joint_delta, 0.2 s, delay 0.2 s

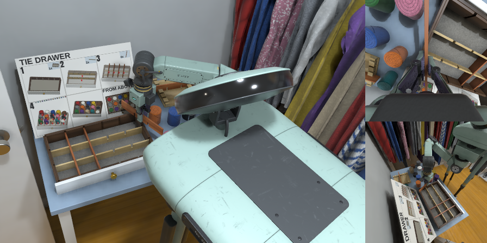R joints 80 111 -70 126 -62 93 37, 570 -70 107, 0 -1 -100, -22 98 -1, 5. Torso joints 580. Base. Camera -184 469 1056, 49 -50 -72, -61 -78 12

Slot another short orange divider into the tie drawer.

R349498502510502497832495
